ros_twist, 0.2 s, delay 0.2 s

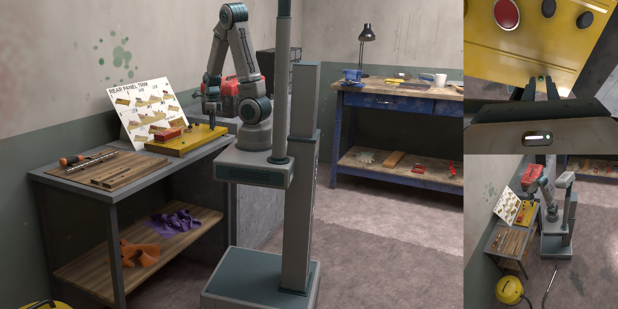R 318 -185 914, 0 1 -100, 14 -99 -1, 21. Base. Camera -361 1606 1433, 29 -90 -33, -95 -31 0

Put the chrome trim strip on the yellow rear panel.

twist: {linear: {x: 0.062, y: 0.091, z: 0.110}, angular: {x: 0.00, y: 0.00, z: 0.35}}
gripper: {position: 0.021}
cmd_vel: {linear: {x: 0.000, y: 0.000}, angular: {z: 0.00}}
